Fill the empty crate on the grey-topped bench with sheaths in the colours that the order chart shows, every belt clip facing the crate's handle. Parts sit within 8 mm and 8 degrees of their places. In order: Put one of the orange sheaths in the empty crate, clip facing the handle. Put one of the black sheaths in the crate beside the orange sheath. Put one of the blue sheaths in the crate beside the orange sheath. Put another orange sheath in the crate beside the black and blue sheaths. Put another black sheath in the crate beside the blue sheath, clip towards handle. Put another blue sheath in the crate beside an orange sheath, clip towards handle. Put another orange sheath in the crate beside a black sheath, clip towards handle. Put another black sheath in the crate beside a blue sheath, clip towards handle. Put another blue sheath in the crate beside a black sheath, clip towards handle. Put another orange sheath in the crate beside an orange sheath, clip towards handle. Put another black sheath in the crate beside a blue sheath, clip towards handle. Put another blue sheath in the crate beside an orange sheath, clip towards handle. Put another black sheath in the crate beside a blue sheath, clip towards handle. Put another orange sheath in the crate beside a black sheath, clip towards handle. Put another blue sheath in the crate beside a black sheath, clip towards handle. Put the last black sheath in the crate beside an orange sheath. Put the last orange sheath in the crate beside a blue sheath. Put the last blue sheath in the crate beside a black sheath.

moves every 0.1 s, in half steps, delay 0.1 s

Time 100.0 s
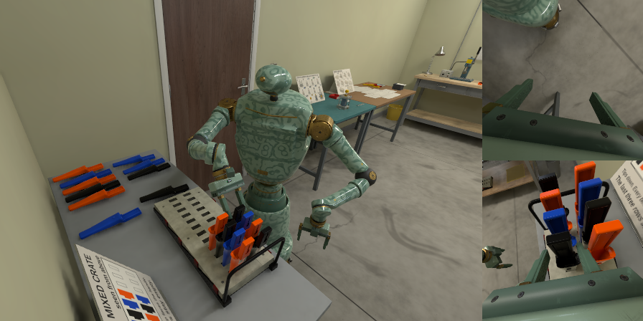C529 R506643405539579453423500436052e457623494 L597726454500600501593500462110e656651491

R487492514499498502500
R464484536500496504500
R444484556502492510500
R430490567504486515500
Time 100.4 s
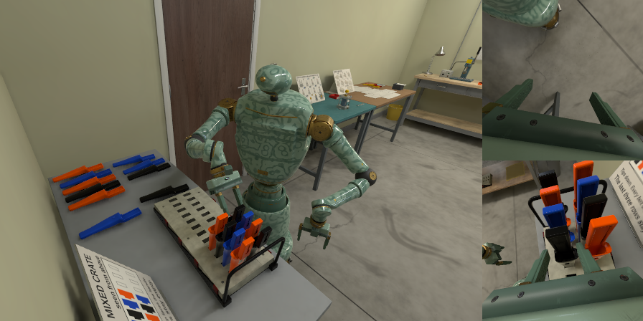C529 R502641408538579453424499435052e453623496 L597726454500600501593500462110e656651491

R423496573504482520500
R417502576504482520500
R416506578504482520500e435490556
R417508576506482520500e440488559
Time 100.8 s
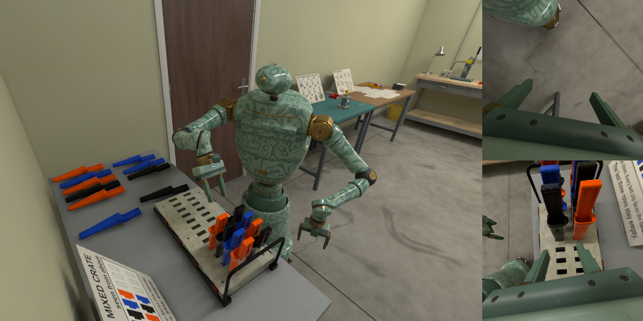C529 R485640424533585459432490427052e437620506 L597726454500600501593500462110e656651491

R419508577506480520500e445484563
R417508576506480520500
R416512578505482522500
R416514578503482521500
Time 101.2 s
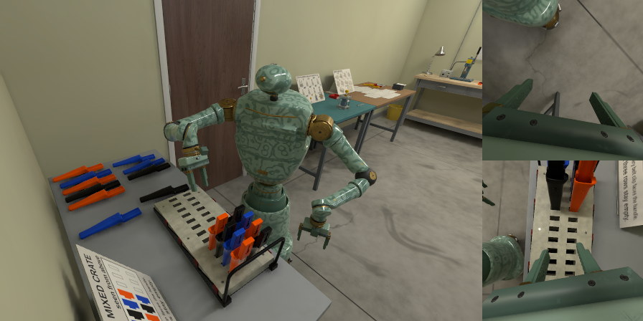C529 R467642440524591465445483418052e424617520 L597726454500600501593500462110e656650491

R419514577504482520500
R419512577506482520500
R418514579506482520500
R421514578504482520500
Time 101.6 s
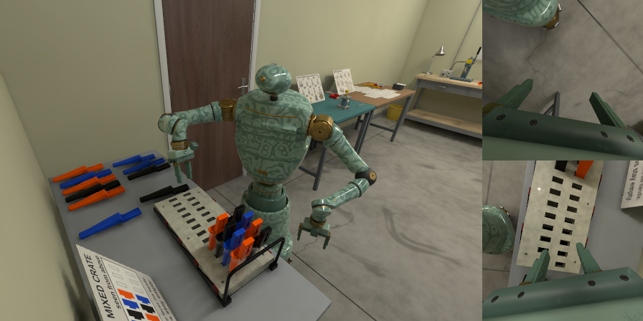C529 R449645457514594470460477411052e415613538 L597726454500600501593500462110e656651491

R421514578504482520500
R419516577506482520500
R421516578505482522500
R422516579503482521500
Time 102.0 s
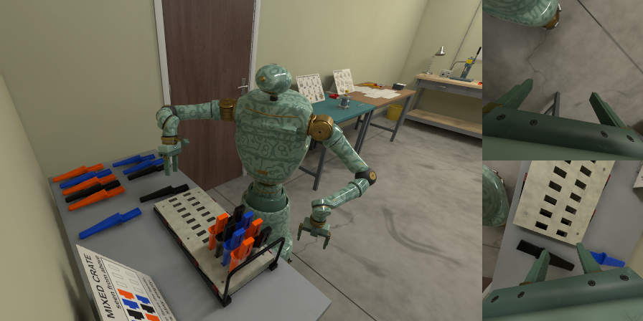C529 R431649474503596474476475406052e411609557 L597726454500600501593500462110e656650491

R422516579504482520500
R422518579504484520500
R424518580504484520500
R424516580506482520500
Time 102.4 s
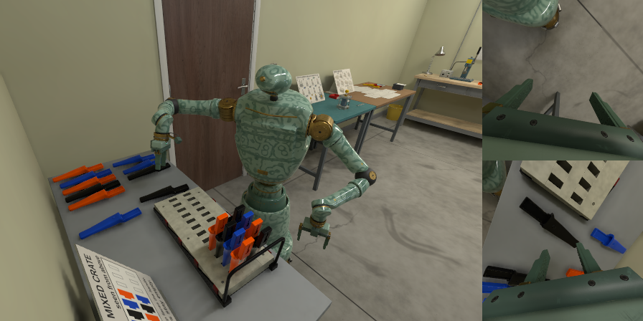C529 R413653491492597476494475403052e411605577 L597726454500600501593500462110e656650491

R427516579503482521500
R428520581503482521500
R430518582504484520500
R430518582504484520500
